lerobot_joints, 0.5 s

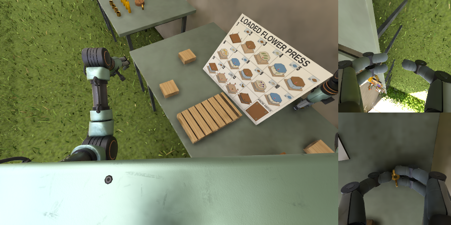R joints 21 55 54 50 -89 38, 430 -674 1, -1 0 -100, 39 -92 0, 5, tips 0 -13 129, 12 8 130, -12 11 131. L joints 21 -1 101 0 -87 -55, 634 231 86, 58 -1 -82, -47 82 -34, 24, tips 0 22 129, 12 -20 131, -12 -20 130. Torso joints 672. Base. Camera 116 -4 613, 45 -1 -89, -3 -100 0
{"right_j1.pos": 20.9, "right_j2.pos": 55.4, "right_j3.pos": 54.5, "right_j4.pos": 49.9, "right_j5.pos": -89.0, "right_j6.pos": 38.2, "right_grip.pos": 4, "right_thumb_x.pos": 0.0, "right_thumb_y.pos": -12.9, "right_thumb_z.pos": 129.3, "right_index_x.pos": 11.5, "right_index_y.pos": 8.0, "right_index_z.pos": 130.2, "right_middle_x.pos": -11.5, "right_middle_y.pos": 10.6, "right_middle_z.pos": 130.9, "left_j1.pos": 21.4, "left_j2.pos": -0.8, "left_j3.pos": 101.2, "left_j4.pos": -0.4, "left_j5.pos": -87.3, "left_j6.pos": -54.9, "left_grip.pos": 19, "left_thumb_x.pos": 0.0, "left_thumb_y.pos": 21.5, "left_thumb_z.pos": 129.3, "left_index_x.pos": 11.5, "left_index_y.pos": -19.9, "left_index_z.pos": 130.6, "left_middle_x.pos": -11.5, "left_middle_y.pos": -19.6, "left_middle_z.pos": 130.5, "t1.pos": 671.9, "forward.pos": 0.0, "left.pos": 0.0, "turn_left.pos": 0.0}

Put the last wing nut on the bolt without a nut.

{"right_j1.pos": 20.0, "right_j2.pos": 60.6, "right_j3.pos": 61.2, "right_j4.pos": 54.8, "right_j5.pos": -94.5, "right_j6.pos": 41.9, "right_grip.pos": 0, "right_thumb_x.pos": 0.0, "right_thumb_y.pos": -8.9, "right_thumb_z.pos": 127.3, "right_index_x.pos": 11.5, "right_index_y.pos": 5.0, "right_index_z.pos": 129.2, "right_middle_x.pos": -11.5, "right_middle_y.pos": 5.6, "right_middle_z.pos": 128.0, "left_j1.pos": 21.4, "left_j2.pos": -0.8, "left_j3.pos": 101.2, "left_j4.pos": -0.4, "left_j5.pos": -87.3, "left_j6.pos": -54.9, "left_grip.pos": 20, "left_thumb_x.pos": 0.0, "left_thumb_y.pos": 21.5, "left_thumb_z.pos": 129.3, "left_index_x.pos": 11.5, "left_index_y.pos": -20.0, "left_index_z.pos": 130.6, "left_middle_x.pos": -11.5, "left_middle_y.pos": -19.9, "left_middle_z.pos": 130.6, "t1.pos": 671.9, "forward.pos": 0.0, "left.pos": 0.0, "turn_left.pos": 0.0}
